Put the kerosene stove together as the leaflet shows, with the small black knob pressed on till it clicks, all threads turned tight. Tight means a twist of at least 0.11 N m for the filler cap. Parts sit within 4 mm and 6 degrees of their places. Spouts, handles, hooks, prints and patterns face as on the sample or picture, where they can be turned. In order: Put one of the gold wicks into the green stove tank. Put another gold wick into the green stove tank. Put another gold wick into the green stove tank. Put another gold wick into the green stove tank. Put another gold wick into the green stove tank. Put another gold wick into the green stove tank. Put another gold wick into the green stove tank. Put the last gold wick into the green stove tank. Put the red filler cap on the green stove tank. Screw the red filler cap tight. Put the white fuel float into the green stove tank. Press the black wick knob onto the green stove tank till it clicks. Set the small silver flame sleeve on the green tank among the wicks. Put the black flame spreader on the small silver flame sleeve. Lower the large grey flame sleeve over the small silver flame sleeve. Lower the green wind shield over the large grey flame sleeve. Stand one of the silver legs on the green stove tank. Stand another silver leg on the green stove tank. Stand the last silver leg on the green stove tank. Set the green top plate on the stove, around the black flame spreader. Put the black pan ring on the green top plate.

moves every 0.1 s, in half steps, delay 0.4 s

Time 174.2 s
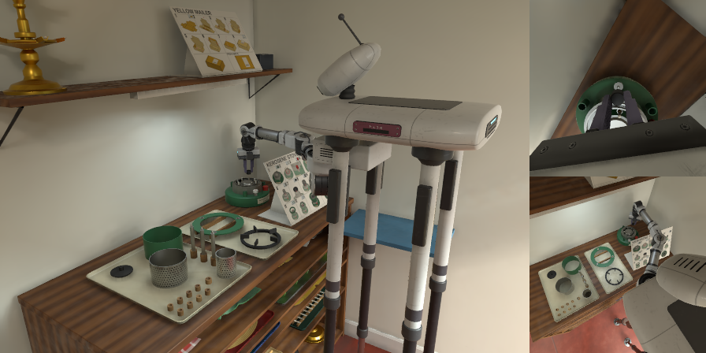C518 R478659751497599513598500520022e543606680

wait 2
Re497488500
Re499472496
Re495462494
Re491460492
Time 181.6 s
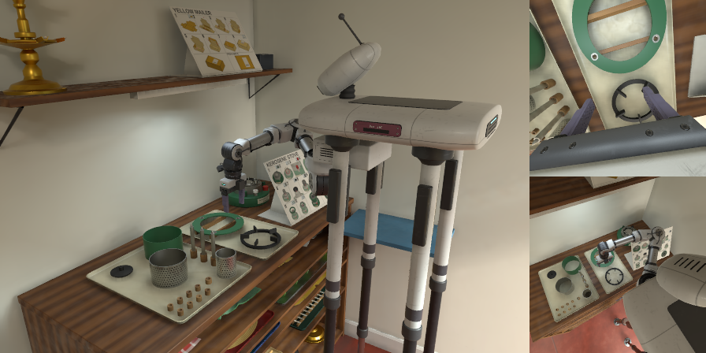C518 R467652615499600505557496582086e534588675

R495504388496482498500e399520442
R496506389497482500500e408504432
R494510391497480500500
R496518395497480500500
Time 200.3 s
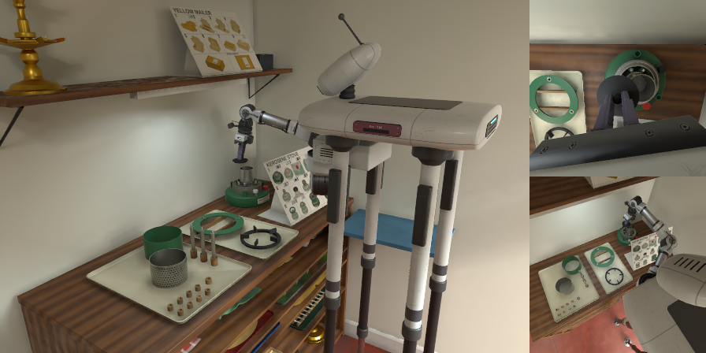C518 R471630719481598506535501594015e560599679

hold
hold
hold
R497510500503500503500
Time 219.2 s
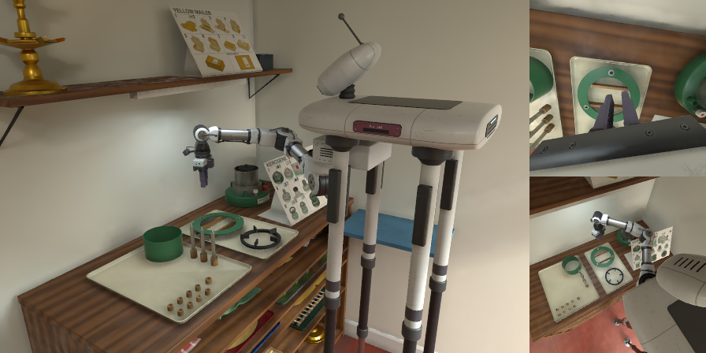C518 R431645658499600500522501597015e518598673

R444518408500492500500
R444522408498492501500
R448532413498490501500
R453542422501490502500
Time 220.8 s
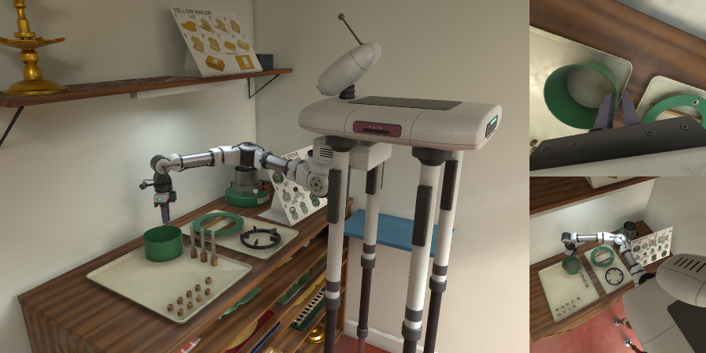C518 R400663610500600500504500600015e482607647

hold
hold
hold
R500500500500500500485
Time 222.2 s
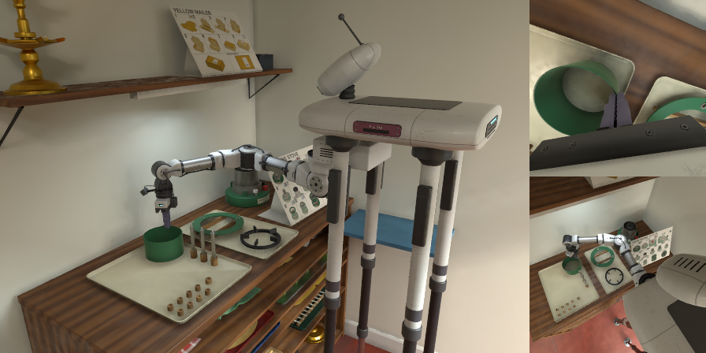C518 R401669609501600499504501600002e482609647

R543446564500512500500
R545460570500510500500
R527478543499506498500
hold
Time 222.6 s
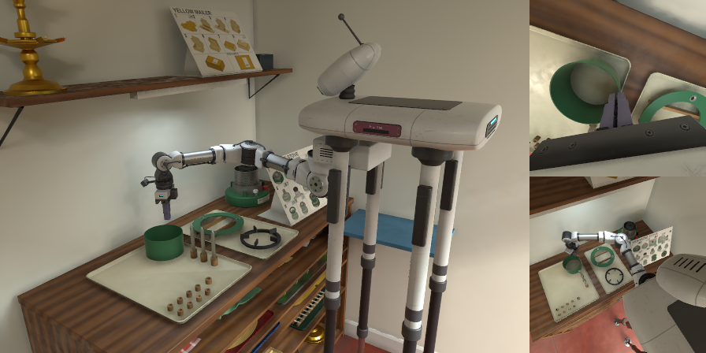C518 R402658611500600499506501600000e484604649

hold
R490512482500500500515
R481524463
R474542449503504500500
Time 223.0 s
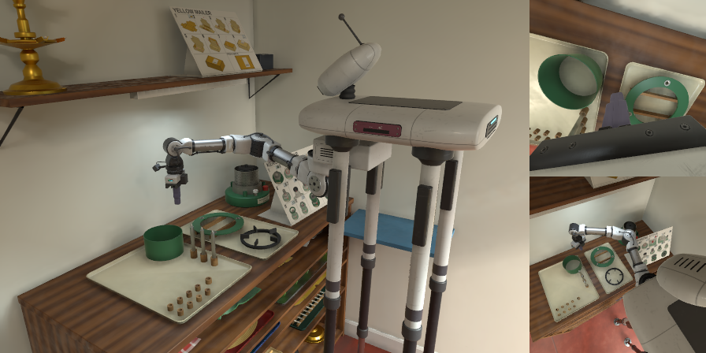C518 R410649623500600499513501599000e493599657

R471552448503506500500
R481548463501506502500
R491538484500506500500
R499522496
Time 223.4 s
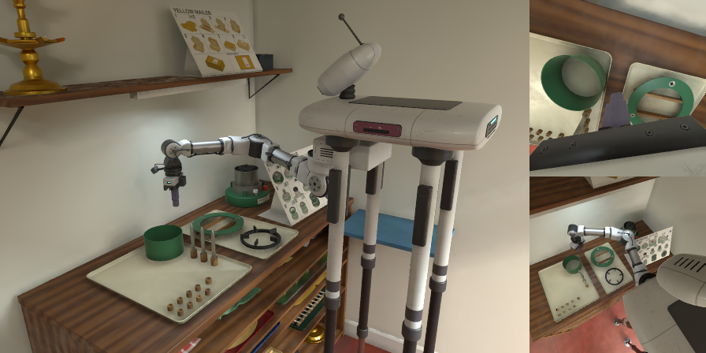C518 R408652619500600498513502599000e490601655

R499506498
hold
hold
R500516500
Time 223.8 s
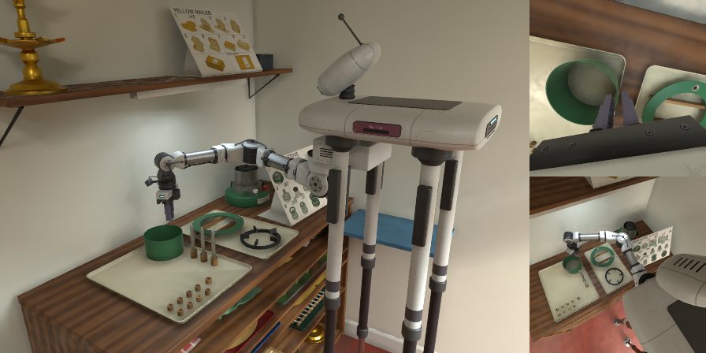C518 R404662611500600500518500598015e484605650

R500532500
R500536500
R500528500
R500516500
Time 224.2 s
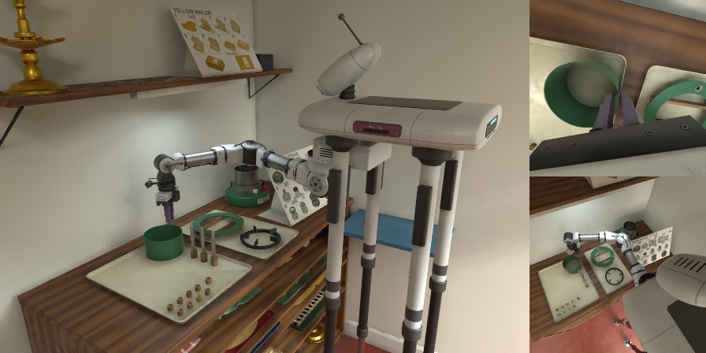C518 R404663611500600500518500598015e484605650

hold
hold
hold
R500500500500500500485
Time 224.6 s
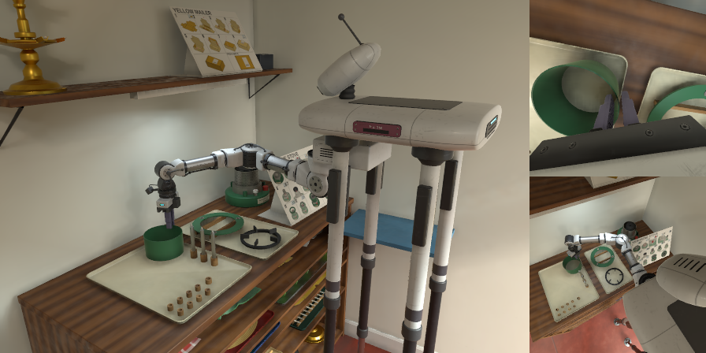C518 R404670611500600500518500598015e484609650

hold
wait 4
R500492500
R500476500
R500464500
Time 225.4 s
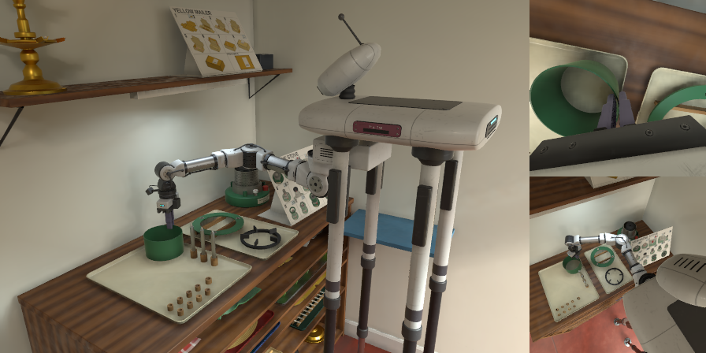C518 R404670611500600500518500598002e484609650

R500462500
R500472500
R500486500497500500500
hold
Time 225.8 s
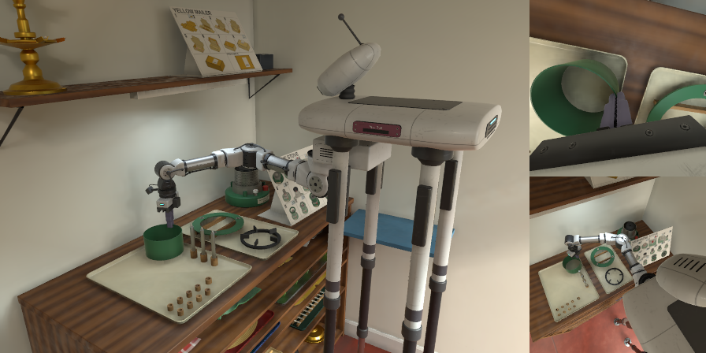C518 R404668611501600500518500598002e484608650

hold
hold
R512492519498502501500
R526484541498506501500
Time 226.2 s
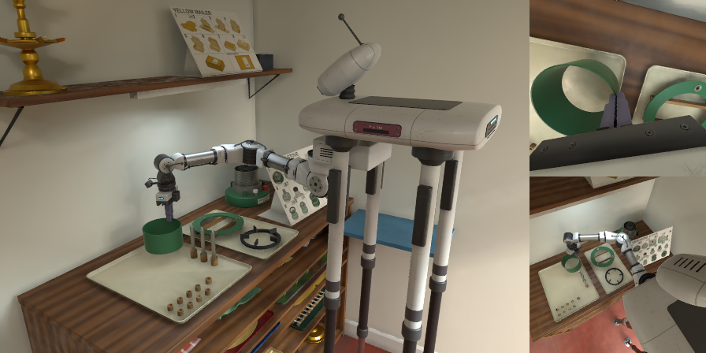C518 R404662611501600500518500598002e484605650

R540472564498508501500
R549466577500510500500
R554464586499510498500
R555464584499510498500
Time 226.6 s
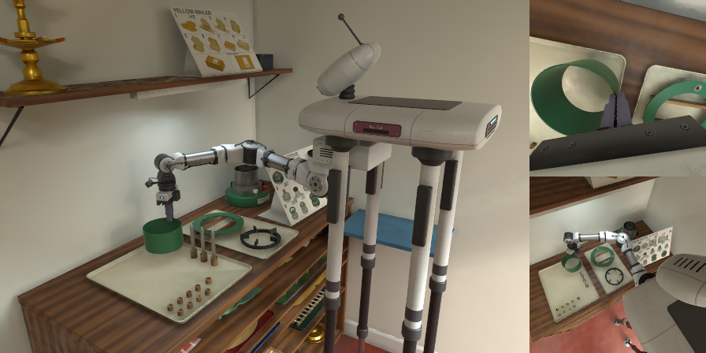C518 R405662612500600499518500598002e486605651

R554462586500512500500
R554462586498512501500
R554460586497510500500e569490536
R554460586499510498500e563490530
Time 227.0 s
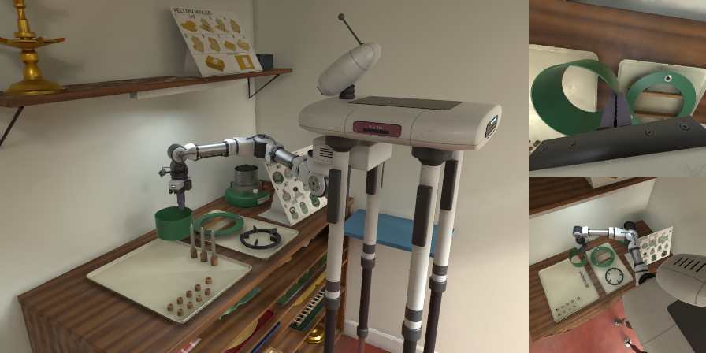C518 R415655628500600499525501597002e498601662

R553460584500510500500
R554460583500510500500
R554458583500510500500
R554458586500510500500
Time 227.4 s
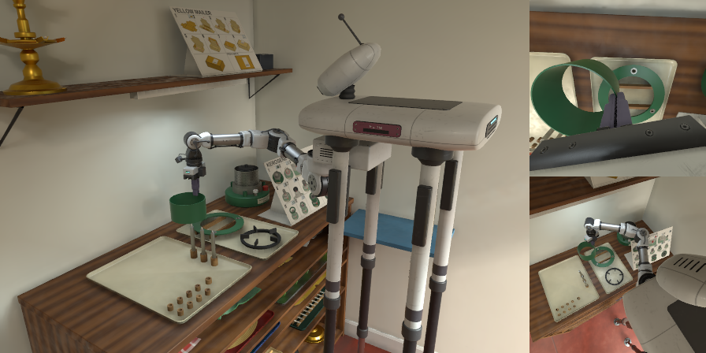C518 R427647647499600499533501594002e513598670

R554458586498510501500
R553460584498510501500
R553460584500510500500
R554460586500510500500
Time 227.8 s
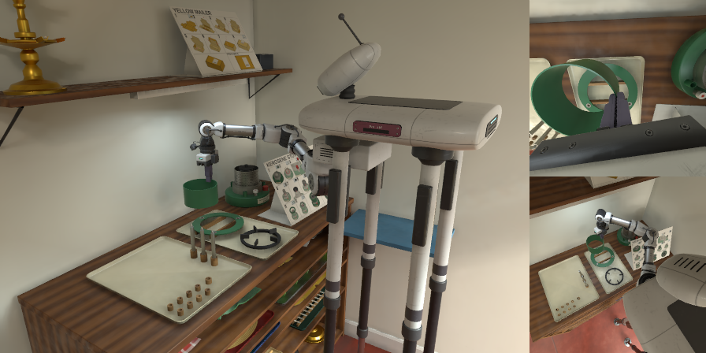C518 R439639665499600499540501592002e527594675

R554462586500512500500
R554464586500512500500
R555466587500510500500
R555468587500510500500
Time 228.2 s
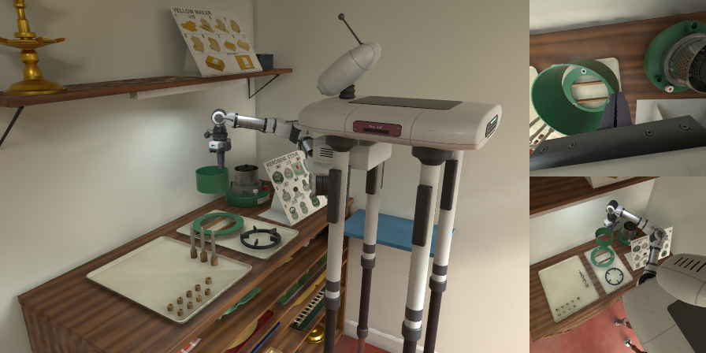C518 R451630683499600499547502588002e538591677

R555472587498510501500
R555478590498512501500
R556484592500512500500
R557492589500512500500
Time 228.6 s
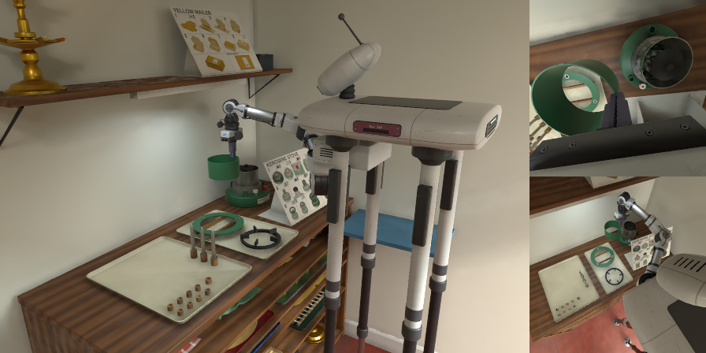C518 R463622702499600499554501584002e546588677

R555500587500512500500
R550506581500510500500
R537508563500506500500
R524508543501504502500
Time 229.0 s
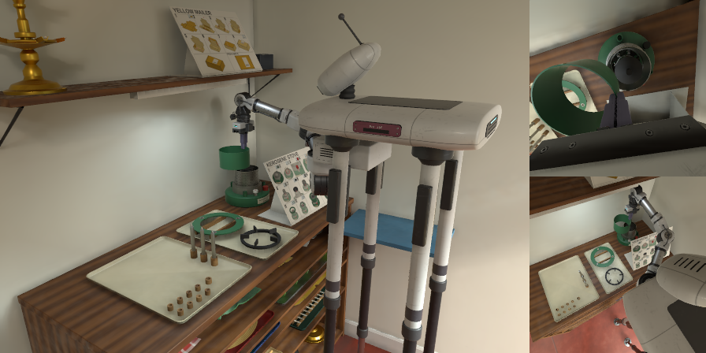C518 R476618721499600498561502580002e548587676

R512504519
R504500505
hold
hold
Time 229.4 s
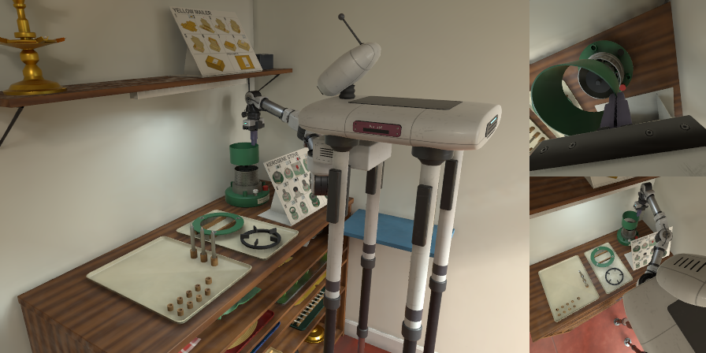C518 R487619738499600498566503575002e545588676

R493516495505500496500
R489536491509500492500
R493554492508500493500
R499564498
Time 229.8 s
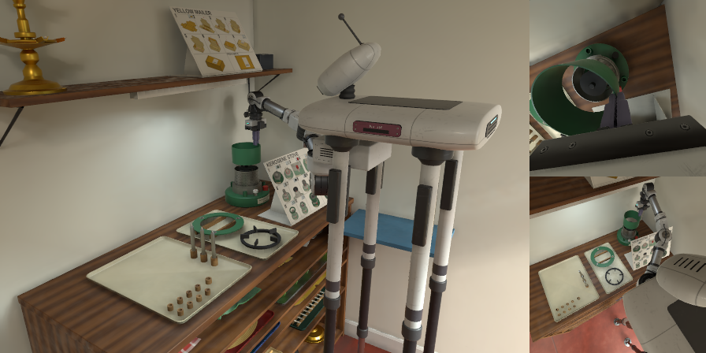C518 R488619741498600499567502574002e545588677

R500570500
R499568498
R499552498
R500536500
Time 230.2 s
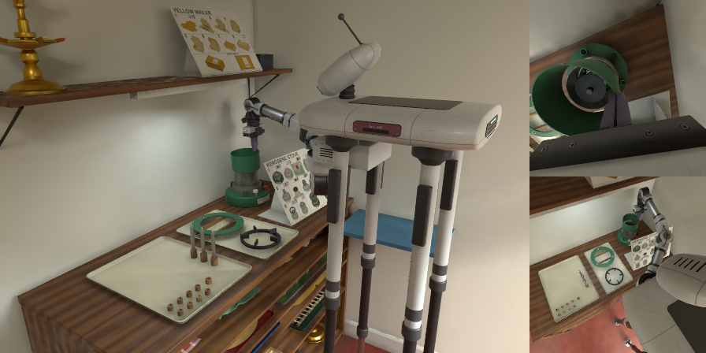C518 R487628740503600504567495574002e548590678

R502518499
hold
hold
hold
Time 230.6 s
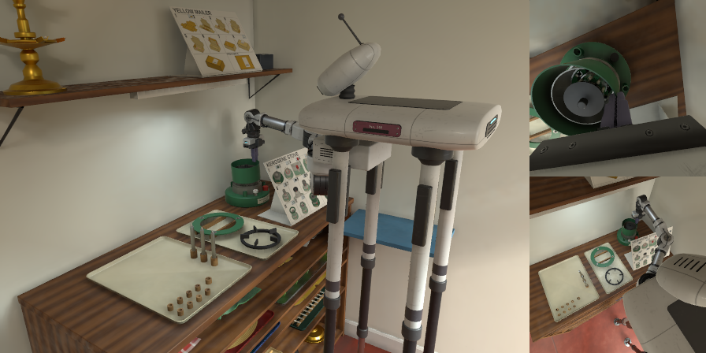C518 R487641740503600504567495574002e552597679

R500504500
R501512502
R501514502
R500512500
Re500514503
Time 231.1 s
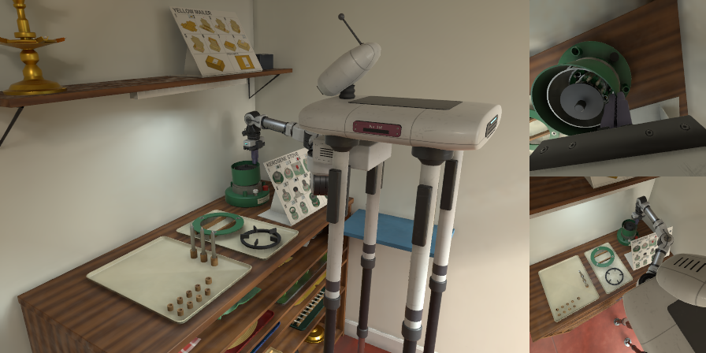C518 R487643740503600504567495574002e553598680

hold
hold
hold
R499504498500500500512
